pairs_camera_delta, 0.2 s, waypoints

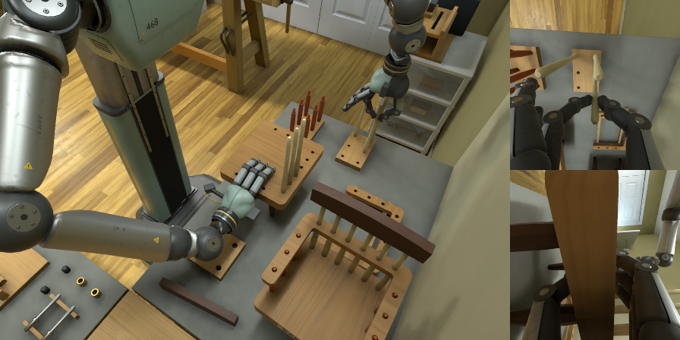R 21 7 868, 55 -67 50, -2 -61 -79, 20, tips 0 -19 145, 23 18 146, 0 18 146, -23 18 146. L 339 -151 938, 1 61 79, 83 44 -35, 3, tips 0 11 144, 23 -86 141, 0 -10 145, -23 -86 141. Base. Camera 823, 0 -61 -79

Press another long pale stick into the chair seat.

R: position x=-2 y=+4 z=+5 rotation rx=-0.3 ry=-0.6 rz=+0.5 grip=-15 thumb thumb_x=+0 thumb_y=+26 thumb_z=-12 index index_x=+0 index_y=-22 index_z=-10 middle middle_x=+0 middle_y=-20 middle_z=-9 ring ring_x=+0 ring_y=-22 ring_z=-10 | L: position x=+0 y=-5 z=-6 grip=-3 thumb thumb_x=+0 thumb_y=-13 thumb_z=-6 index index_x=+0 index_y=+5 index_z=+3 middle middle_x=+0 middle_y=+20 middle_z=-10 ring ring_x=+0 ring_y=+5 ring_z=+3 | base forward=+0 left=+0 turn_left=+0.0
